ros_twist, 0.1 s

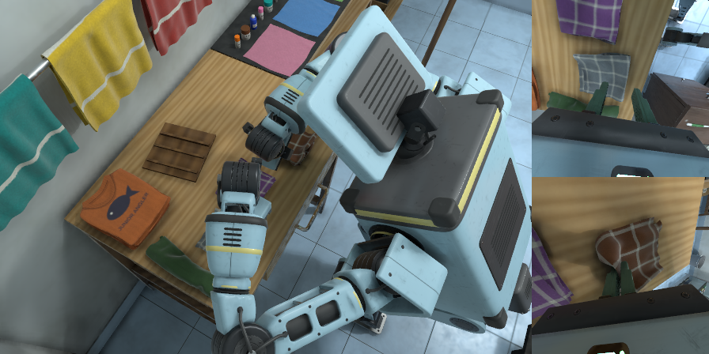R 468 11 821, 0 -50 -86, 3 -86 50, 4. L 419 280 925, 1 0 -100, -100 0 -1, 42. Base. Camera 180 563 1811, 26 -40 -88, -86 -51 -2

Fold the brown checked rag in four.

right_twist: {linear: {x: 0.000, y: -0.007, z: 0.005}, angular: {x: 0.00, y: 0.00, z: 0.00}}
right_gripper: {position: 0.014}
left_twist: {linear: {x: 0.000, y: 0.000, z: 0.000}, angular: {x: 0.00, y: 0.00, z: 0.00}}
left_gripper: {position: 0.042}
cmd_vel: {linear: {x: 0.000, y: 0.000}, angular: {z: 0.00}}
